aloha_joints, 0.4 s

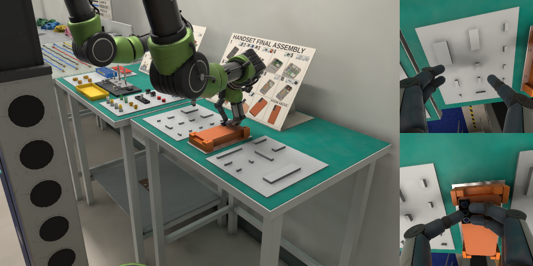R joints -19 11 75 44 -74 102, 505 19 37, -1 9 -100, 0 -100 -9, 8, tips 0 -13 129, 12 13 131, -12 13 131. L joints 8 6 90 39 -110 76, 483 212 79, 0 -1 -100, -26 -96 1, 78, tips 0 48 145, 12 -47 147, -12 -47 146. Torso joints 735. Base. Camera -229 -817 527, 54 73 -43, 80 -60 -2
[0.142, 0.111, 1.568, 0.682, -1.913, 1.321, 0.62, 0.000, 0.048, 0.145, 0.012, -0.047, 0.147, -0.012, -0.047, 0.146, -0.338, 0.198, 1.312, 0.771, -1.292, 1.778, 0.07, 0.000, -0.013, 0.129, 0.012, 0.013, 0.131, -0.012, 0.013, 0.131, 0.735, 0.000, 0.000, 0.000]

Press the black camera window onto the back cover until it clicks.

[0.142, 0.111, 1.567, 0.682, -1.913, 1.321, 0.61, 0.000, 0.047, 0.145, 0.012, -0.047, 0.147, -0.012, -0.047, 0.147, -0.331, 0.200, 1.299, 0.784, -1.290, 1.765, 0.00, 0.000, -0.009, 0.127, 0.012, 0.010, 0.130, -0.012, 0.010, 0.129, 0.735, 0.000, 0.000, 0.000]
